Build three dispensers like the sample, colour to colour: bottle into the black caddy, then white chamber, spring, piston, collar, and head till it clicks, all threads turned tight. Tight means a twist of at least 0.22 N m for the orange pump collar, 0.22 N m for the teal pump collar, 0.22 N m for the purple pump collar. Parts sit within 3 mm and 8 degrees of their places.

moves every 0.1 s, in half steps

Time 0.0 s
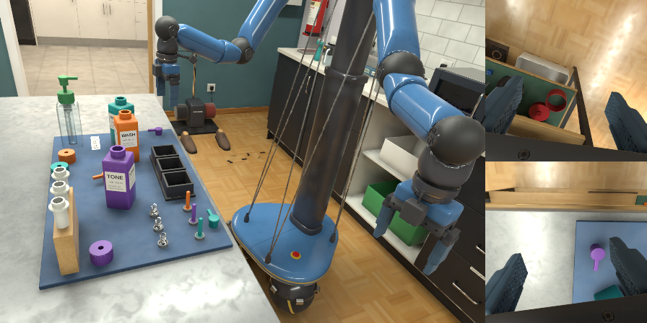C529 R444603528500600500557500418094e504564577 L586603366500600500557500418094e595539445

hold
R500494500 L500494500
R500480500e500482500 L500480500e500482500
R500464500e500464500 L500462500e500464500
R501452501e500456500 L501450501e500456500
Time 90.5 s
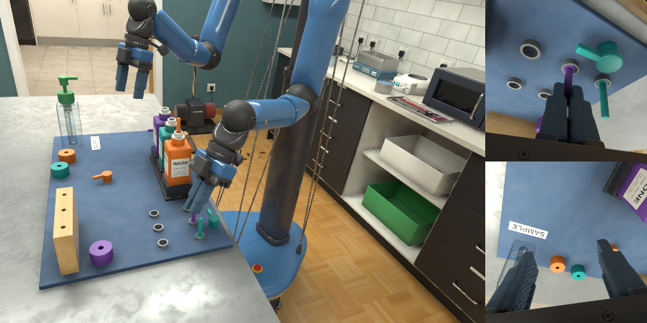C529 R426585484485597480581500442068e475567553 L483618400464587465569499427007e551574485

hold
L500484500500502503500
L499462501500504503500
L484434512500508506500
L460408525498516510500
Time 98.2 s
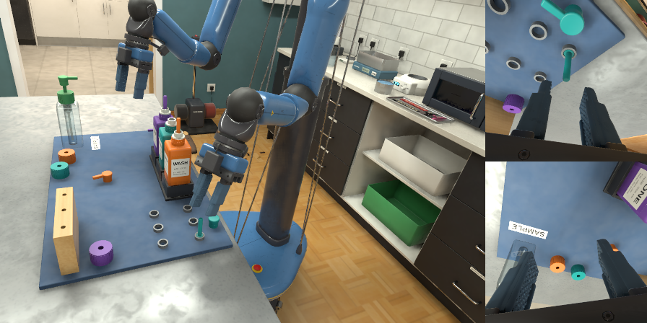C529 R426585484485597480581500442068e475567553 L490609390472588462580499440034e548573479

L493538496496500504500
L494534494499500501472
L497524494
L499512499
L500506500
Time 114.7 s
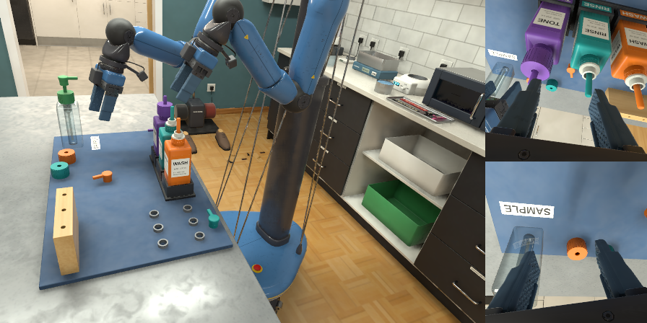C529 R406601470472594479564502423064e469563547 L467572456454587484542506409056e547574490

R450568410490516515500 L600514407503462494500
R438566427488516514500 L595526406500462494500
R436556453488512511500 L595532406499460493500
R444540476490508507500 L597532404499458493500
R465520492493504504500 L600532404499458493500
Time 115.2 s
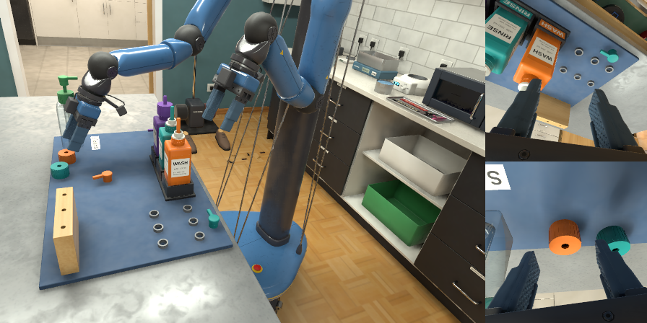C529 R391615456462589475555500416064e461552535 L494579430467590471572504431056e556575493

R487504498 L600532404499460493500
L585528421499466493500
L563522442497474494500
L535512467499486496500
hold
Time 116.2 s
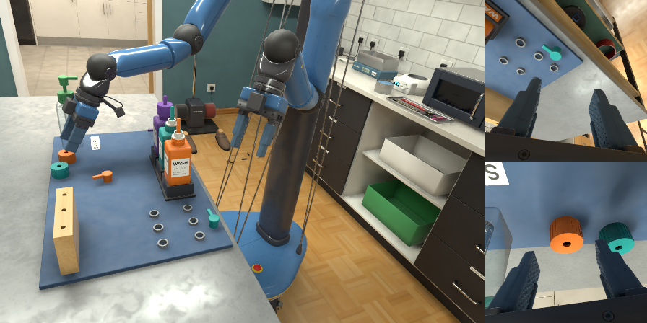C529 R390615456461588475555500416064e460552535 L510584414479591464586500449056e557575493

hold
hold
hold
R499508499499500501500
R497518494497500506500
R494528494497500506500
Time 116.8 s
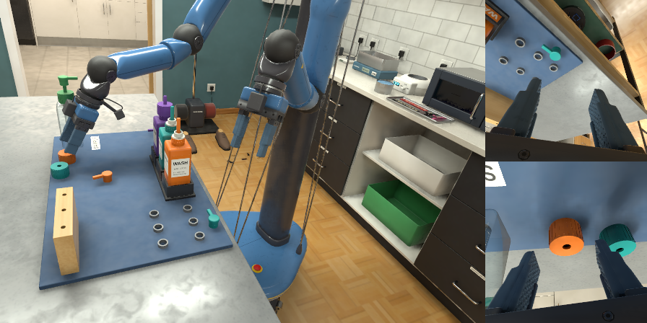C529 R390617456460588474555500416064e460552534 L511584414479591464586500449056e557575493

R493534493
R492532494
R494522497499500501472
R497514500
R500510500
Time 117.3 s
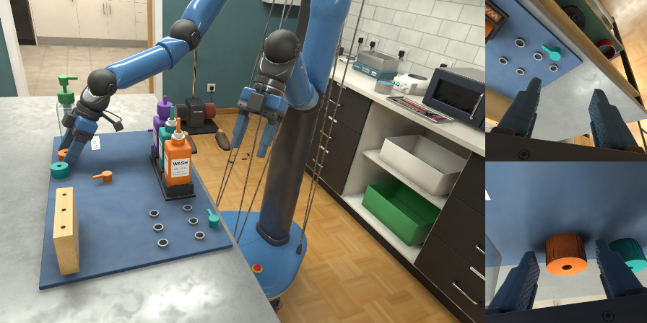C529 R388625454458587473555500416064e458548531 L510584414479591464586500449056e557575493

hold
hold
hold
hold
hold
R501500501500500500496
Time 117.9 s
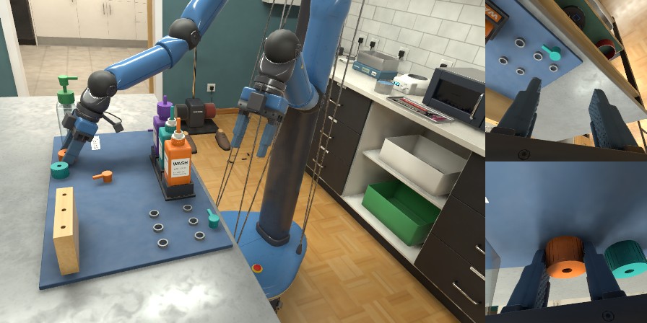C529 R388625454458587473555500416039e458548531 L511584414479591464586500449056e557575493

hold
hold
R501476499501498499500
R506448497503494500500
R527422491503486503500
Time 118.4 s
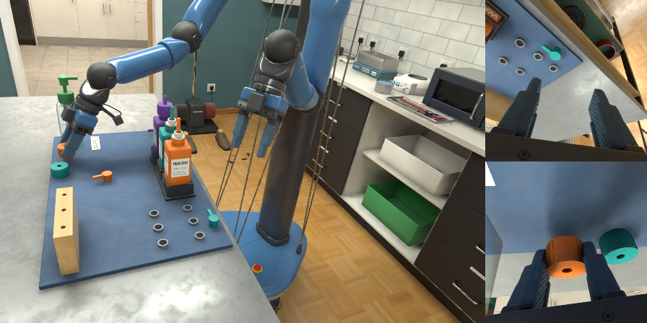C529 R390618454459587472557501418039e459550533 L510584414479591464586500449056e557575493

R554410481503478503500
R577410476504476502500
R591418471503476500500
R598426470500474500500
R600430468500472500500
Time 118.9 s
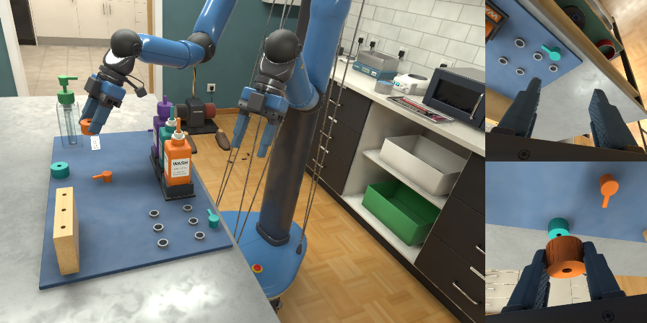C529 R410597448464587466573503432039e470557537 L511584414479591464586500449056e557575493

R600428468500470500500
R598426470499470499500
R600424471500472497500
R600424471500472497500
R603428468499472499500
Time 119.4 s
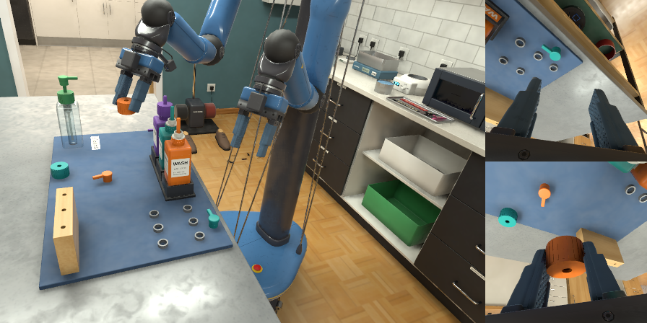C529 R439575439476587456590502456039e477558534 L511584414479591464586500449056e557575493

R607436467499472499500
R614452468499470496500
R612472470499468496500
R592502475499470499500
R567528483499476499500
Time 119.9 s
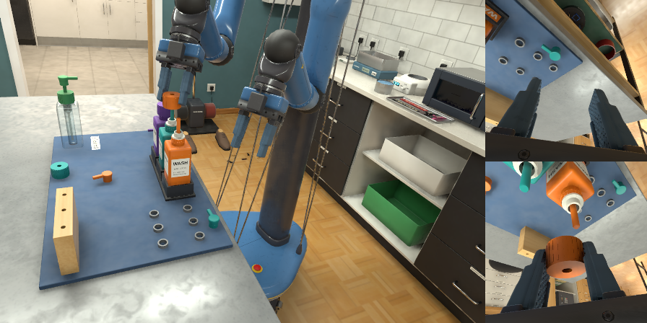C529 R467568431491587451598501482039e485556529 L511584414479591464586500449056e557575493

R534546492499484499500
R510548496499492499500
R500532500
R499510501500498500500
hold
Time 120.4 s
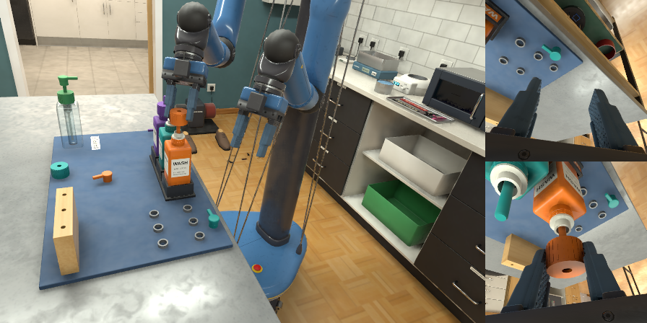C529 R470577431494586450599500488039e487558532 L510584414479591464586500449056e557575493

hold
hold
R500502500
R500506500
R500510503
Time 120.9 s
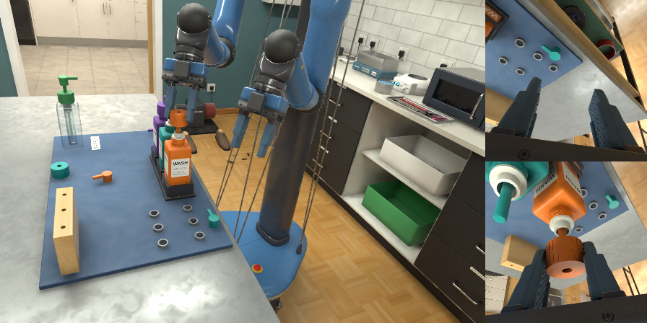C529 R470577431494586450599500488039e487558532 L511584414479591464586500449056e557575493

R500510503
R500510500
R500512500
R501512501
R500510500
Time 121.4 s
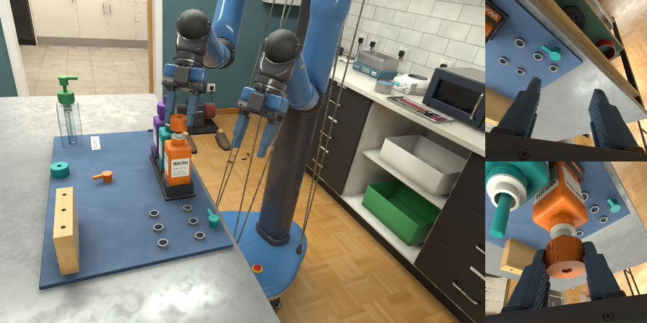C529 R470580431494586450599500488039e487559533 L511584414479591464586500449056e557575493

R500510500
R500510500
R501512501
R500510500
R500510500
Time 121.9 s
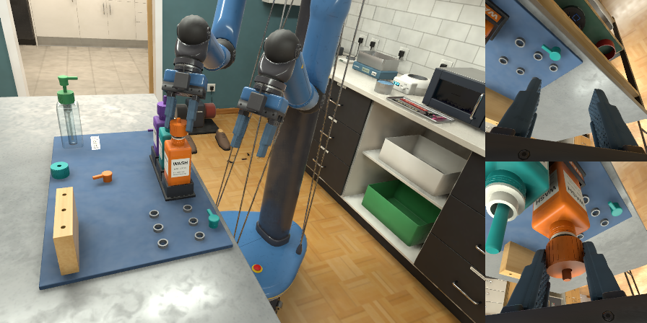C529 R470584431494586450599500488039e487560534 L511584414479591464586500449056e557575493

R500510500
R500510500
R500510500
hold
hold
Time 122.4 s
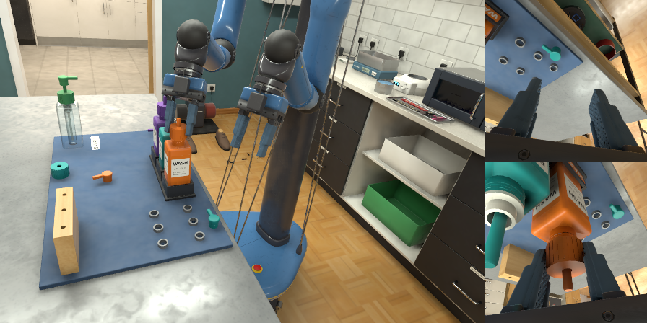C529 R470586431494586450599500488039e487560535 L511584414479591464586500449056e557575493

R501500501500502500517
hold
hold
hold
hold
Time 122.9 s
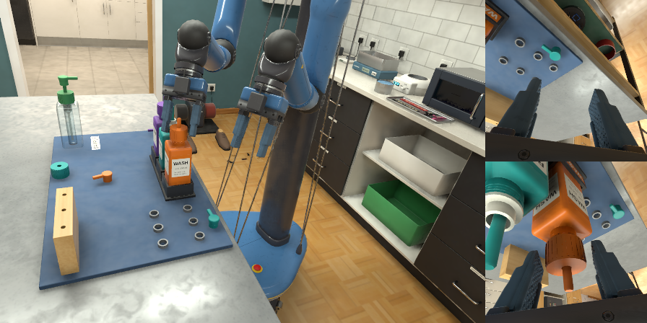C529 R470586431494586450599500487056e487560535 L511584414479591464586500449056e557575493

hold
R500472500500500497500
R497444500500502494508
R477432502497508489500
R453436506496514482500
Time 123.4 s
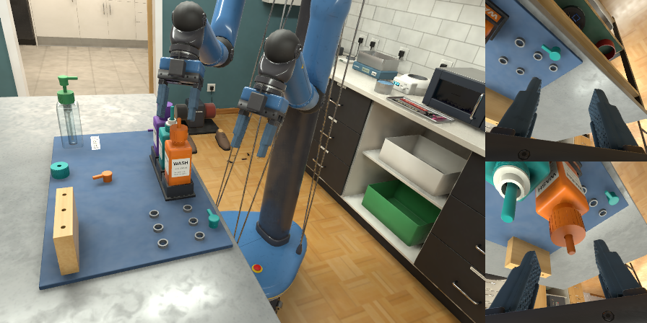C529 R467575431497586449598493483064e485558532 L511584414479591464586500449056e557575493

R419464508498518483500
R389498509500520489500
R380532510503520494500
R380552510504520502500
R384566512506522506500
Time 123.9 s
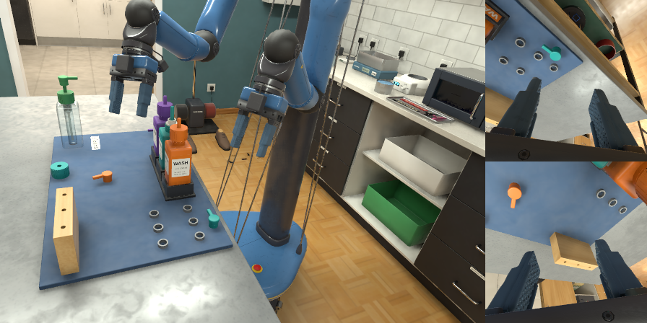C529 R437580434494587451593487465064e473555531 L510584414479591464586500449056e557575493

R387568512507522507500
R385568510505522509500
R384568512505522509500
R384568512505522509500
R388564513504522510500
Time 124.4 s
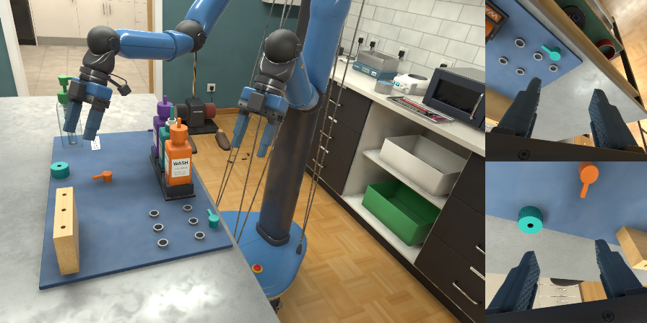C529 R405599437479589459584496446064e462548529 L511584414479591464586500449056e557575493

R411552511503518509500
R436538509503512506500
R469518505501506504500
R493504501
hold
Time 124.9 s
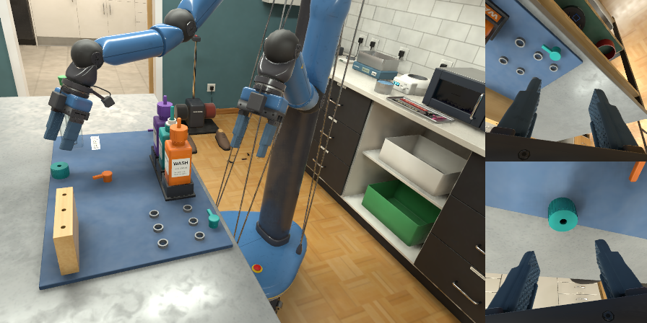C529 R394606438472588462580499440064e455540525 L511584414479591464586500449056e557575493

hold
R500500500
hold
R500504500 L500504500
R500518500e500518500 L500518500e501518501
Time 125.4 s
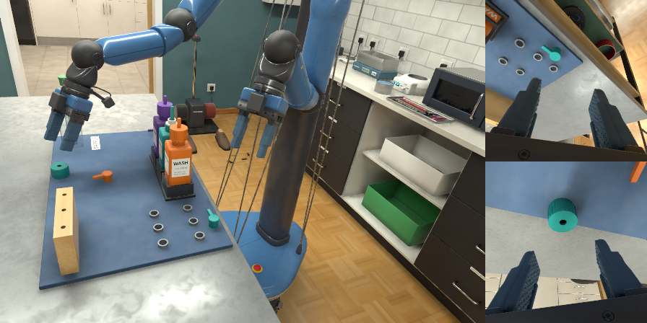C529 R393606438472588462580499440064e455540525 L511585414479591464586500449056e557575494

R501534501e500536500 L501534501e501536501
R501542501e501544501 L500542500e501544501
R499536499e500542500 L499538499e500540500
R499526499e500532500 L500526500e499532499
R500510500
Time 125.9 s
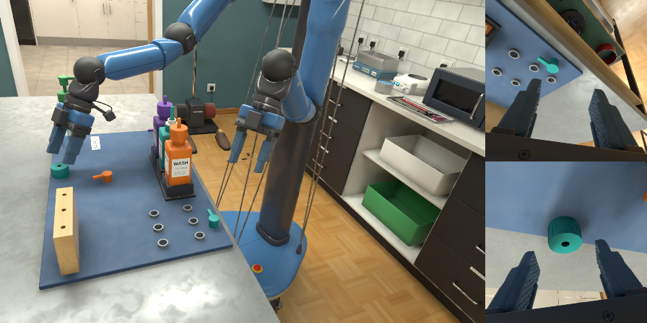C529 R394616438472588462580499440064e455550525 L511594414479591464586500449056e557585494

hold
hold
hold
hold
R499506499493500507500
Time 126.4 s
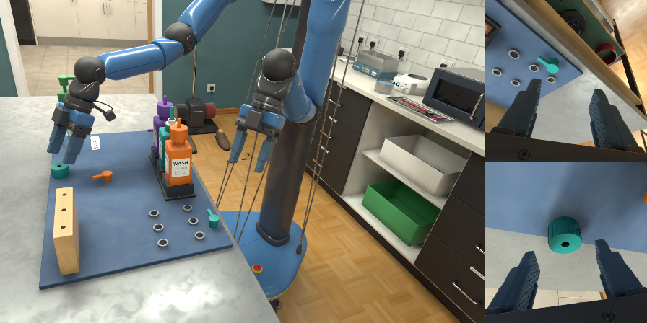C529 R393615438472588462580500440064e455550525 L511594414479591464586500449056e557585493

R497516497484500512500
R497528497486500511500
R494532494491500508500
R495530491 L500500500
R496524493499500501472
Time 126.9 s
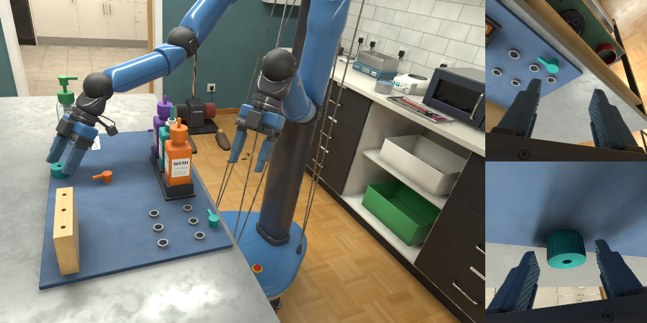C529 R392623437465582454580500440064e457553527 L511594414479591464586500449056e557585493

R499516496
R499510499
hold
hold
R501500501
hold
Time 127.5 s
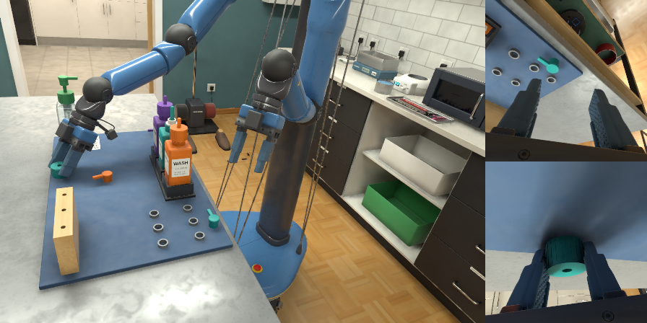C529 R392625436465582454580500440040e456551525 L511594414479591464586500449056e557585493

R500500500501500499495
hold
hold
hold
R501474501499498501500
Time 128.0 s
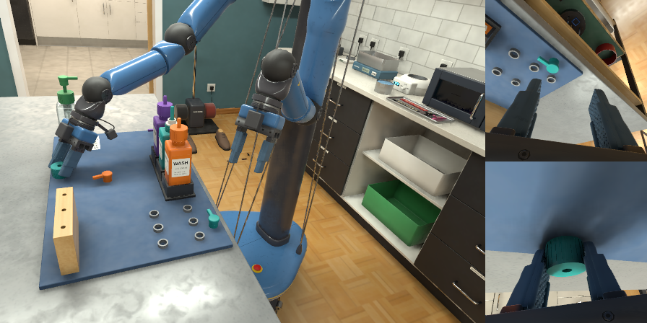C529 R392625436466582455580500440040e455550525 L511594414479591464586500449056e557585493

R506448500499496501500
R524430502500490500500
R544420505500486500500
R562416510500484500500
R580414512500484500500
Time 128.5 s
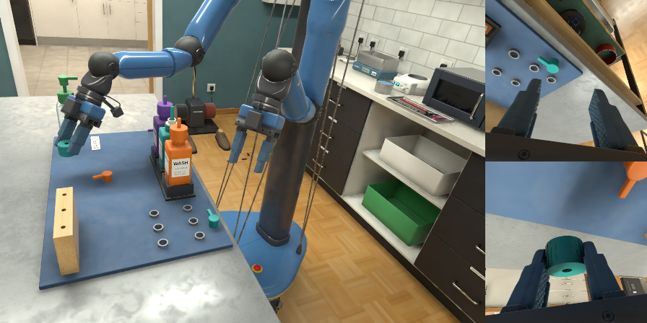C529 R399609437469582451585500447040e463562533 L511594414479591464586500449056e557585493

R594416515501482499500
R599418516501482499500
R599416513500482500500
R596414513500480500500
R597416515501480499500
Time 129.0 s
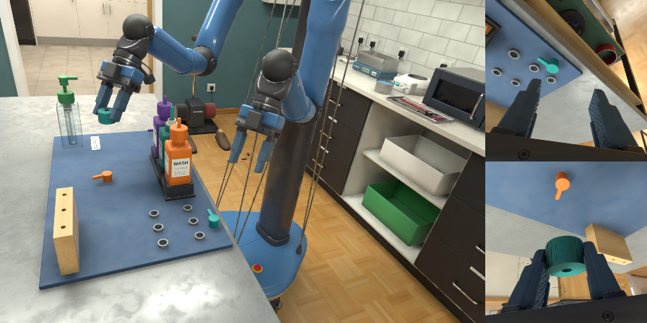C529 R424585441477582447592501461040e473569538 L511594414479591464586500449056e557585493

R600420515501480499500
R607430516500480500500
R616446519500480500500
R609474518501480499500
R587508513501482499500
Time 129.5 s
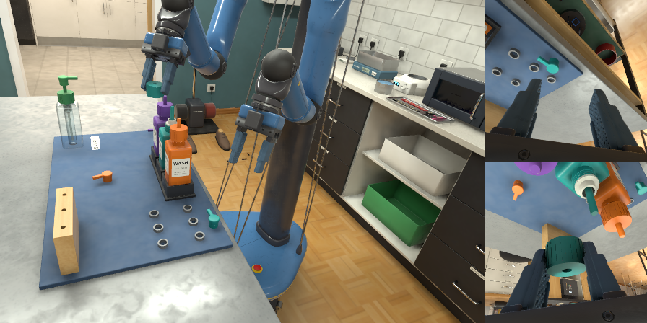C529 R453567446487582444598501479040e481571538 L511594414479591464586500449056e557585493

R556536507501486499500
R524550502500490497500
R506542500
R499520501
R500504500
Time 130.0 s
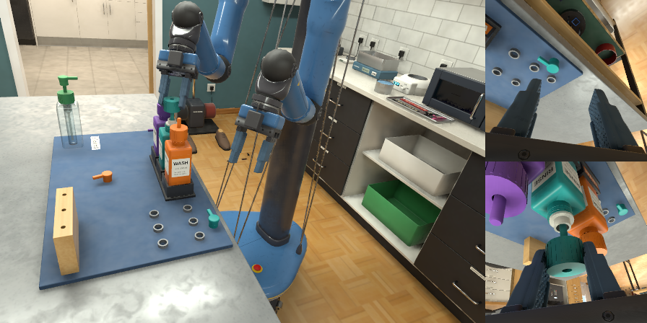C529 R463576448494582443599499488040e485575543 L511594414479591464586500449056e557585493

hold
hold
hold
hold
hold
R501504501
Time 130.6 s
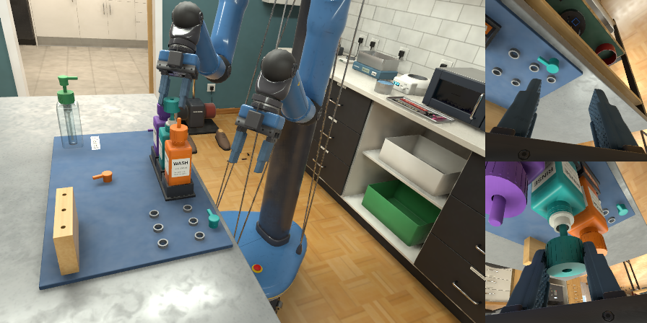C529 R463576448494582443599500488040e485575543 L511594414479591464586500449056e557585493

R503510500
R503512500
R500510500
R500510500
R500510500
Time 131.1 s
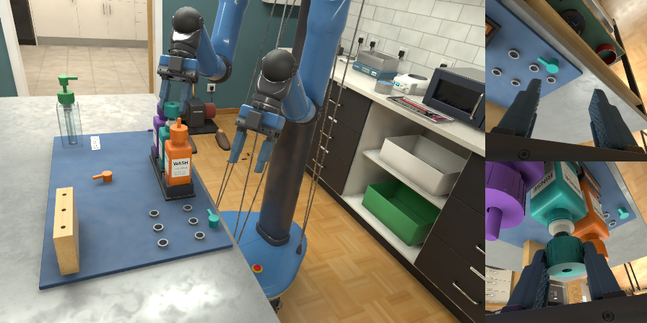C529 R463580448494582444599500488040e485576545 L511594414479591464586500449056e557585493

R500510500
R500510500
R501510501
R500512503
R499512501501500501500
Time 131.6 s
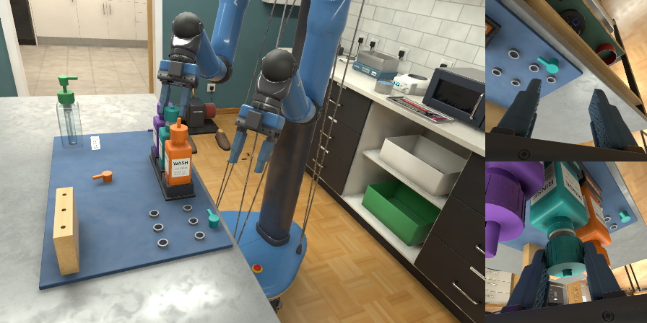C529 R463583448493582444599500488040e486576546 L511594414479591464586500449056e557585493

R500510500
R501510499
R500512500
R500510500
R500506500
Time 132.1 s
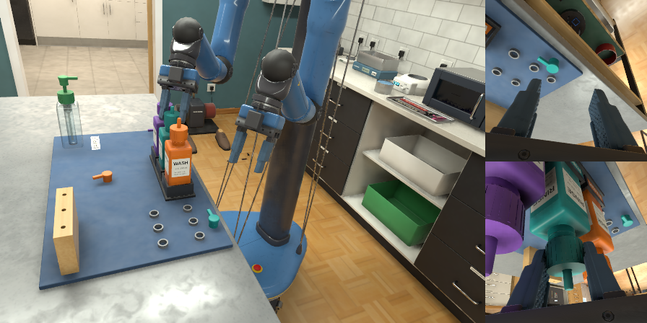C529 R463586448493583444599500488040e486577547 L511594414479591464586500449056e557585493

hold
hold
R500502500500500500516
hold
hold
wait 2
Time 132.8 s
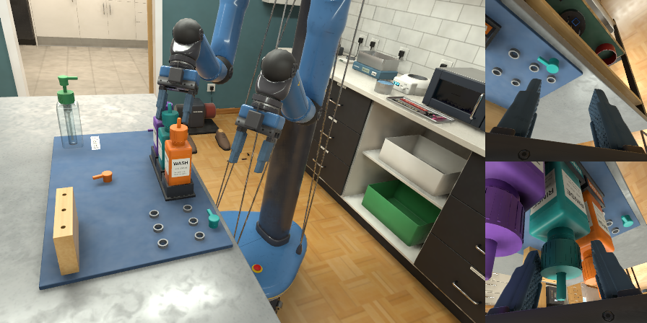C529 R463586448493582444599500488056e486577548 L511594414479591464586500449056e557585493

hold
hold
hold
hold
R501494501 L500494500
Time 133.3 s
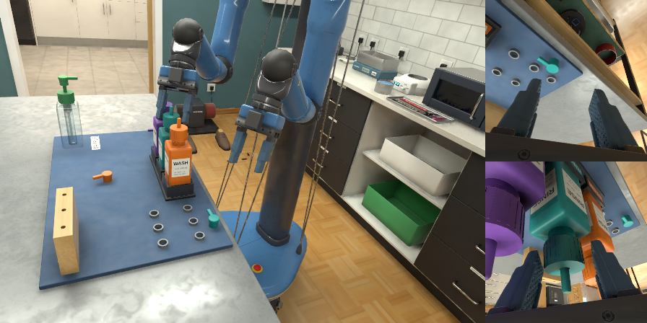C529 R463586448493582444599500488056e486577548 L511594414479591464586500449056e557585493

R501482501e499484501 L500482500e501484501
R500466500e500466503 L500468500e503466503
R500454500e500456500 L500454500e501456501
R500446503e499456496 L501446501e499456496
R499448501e497456497 L501448501e497458497
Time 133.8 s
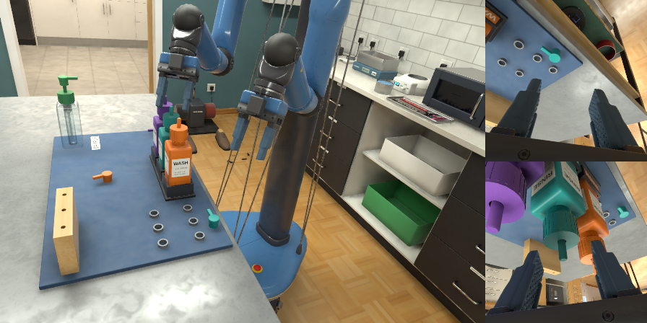C529 R463576448493582444599500488056e486568547 L511585414479591464586500449056e556576493

R500456500e500458500 L500456500e500458500
R500460500e500458500 L499460499e501458501
R500458500e500458500 L500458500e501458501
R500464500e500460503 L500462500e503458506
R500476500e501468507 L500476500e505464509
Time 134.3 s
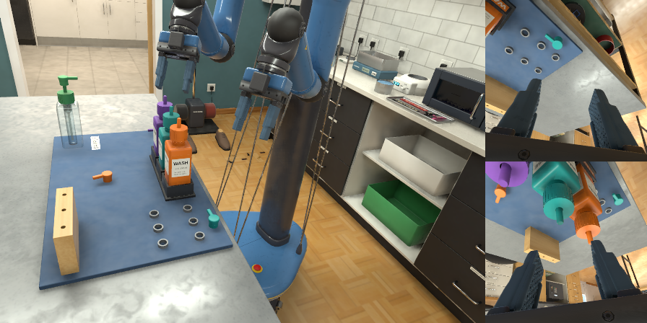C529 R463565448493582444599500488056e486557547 L511573414479591464586500449056e556565493

hold
hold
hold
hold
hold
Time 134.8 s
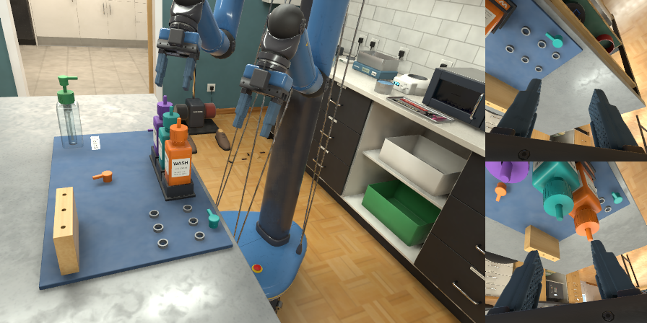C529 R463564448493582444599500488056e486555548 L511572414479591464586500449056e557563493

R503502500503480506503 L521494491500492500500
R504506502504458513500 L543488481500484500500
R504512502508434520500 L551486476500482500500
R504518502512416527500 L547488477500484500500
R504520499512406530500 L527492485500490500500
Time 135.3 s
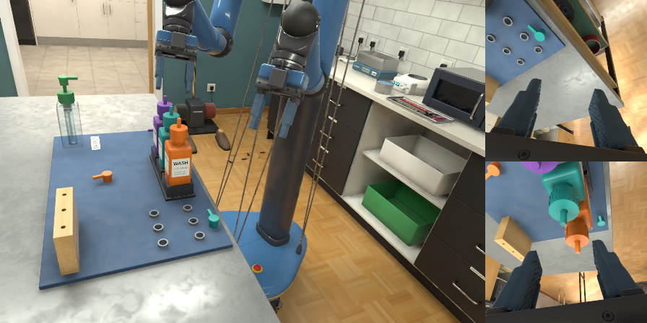C529 R464566448504585447596512526059e483553545 L519570410482591462591500459056e556563492

R504522502512402530500 L509498495
R501520504512400530500
R500520506512398530500
R500520506512398530500
R500520506511400531500
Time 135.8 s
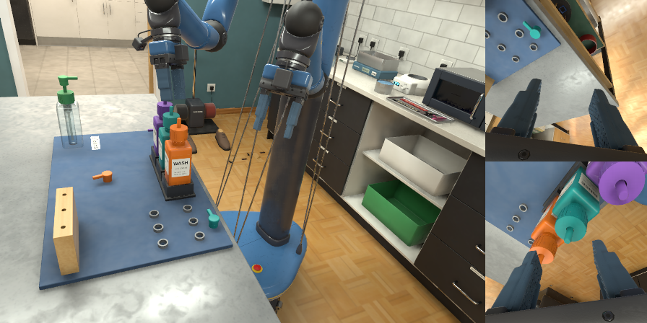C529 R464573449519594473520523595059e478546535 L521570409484591461592500461056e556563492

R498518504511400531500
R497520503511400529500
R496520501512400527500
R497518500511404526500
R497514500508422520500
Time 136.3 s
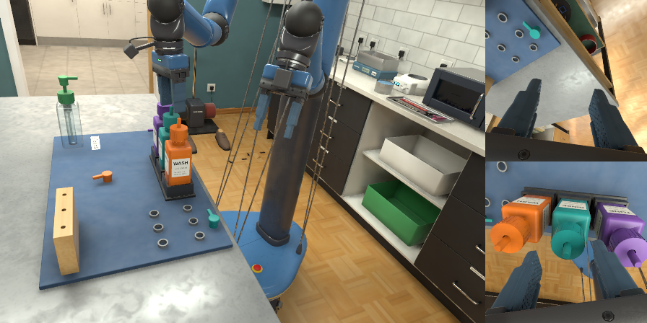C529 R463578449507600497431507572059e480540526 L521570409484591461592500461056e556563492

R497510500505444514500
R497504500503470509500
hold
hold
hold
hold
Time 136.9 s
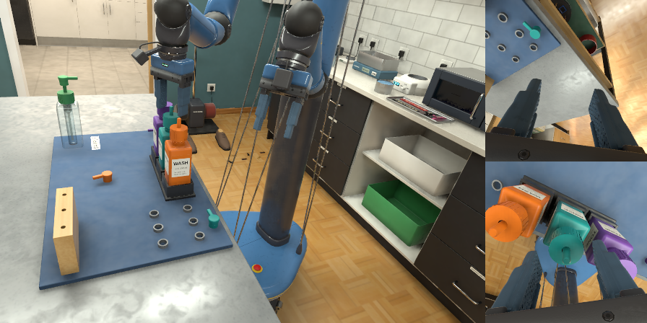C529 R463579449500600500414500551059e482539525 L521570409484591461592500461056e556563492

R500516500
R499530499
R499536499
R499534499499502501477
R497524500
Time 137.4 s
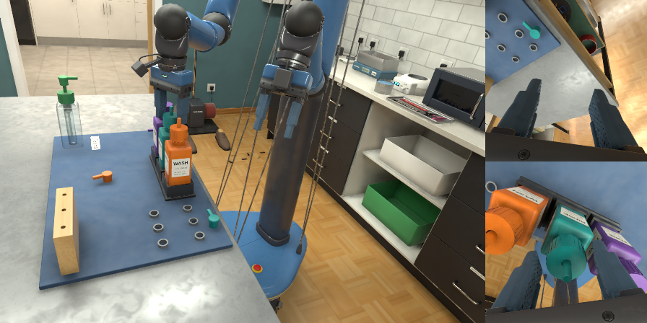C529 R462587449500600500415500552059e482540526 L522570409484591461592500461056e556563492

R500512500
hold
hold
hold
hold
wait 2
